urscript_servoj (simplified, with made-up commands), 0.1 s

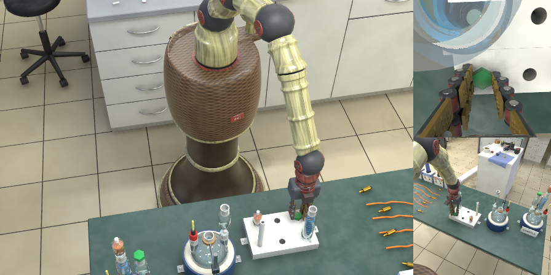R joints 3 40 31 75 0 34 15, 667 -36 54, -1 0 -100, -31 -95 0, 24. Torso joints 298. Camera 1405 -765 1568, -59 31 -75, 48 88 -1
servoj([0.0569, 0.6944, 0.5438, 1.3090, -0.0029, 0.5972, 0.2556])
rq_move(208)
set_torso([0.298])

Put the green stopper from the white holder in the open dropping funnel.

servoj([0.0570, 0.6844, 0.5415, 1.3139, -0.0031, 0.6051, 0.2556])
rq_move(255)
